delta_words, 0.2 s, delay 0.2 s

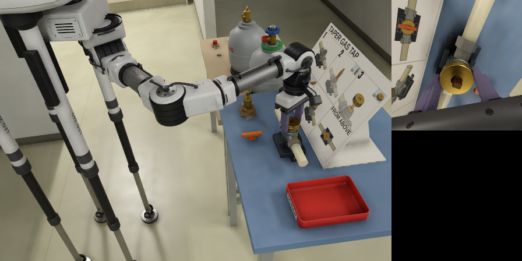R 228 685 814, 0 100 0, -78 0 -63, 52. Base. Camera 784, -6 64 76, 100 10 0

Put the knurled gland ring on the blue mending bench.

R up 10 ccw 1 close 10
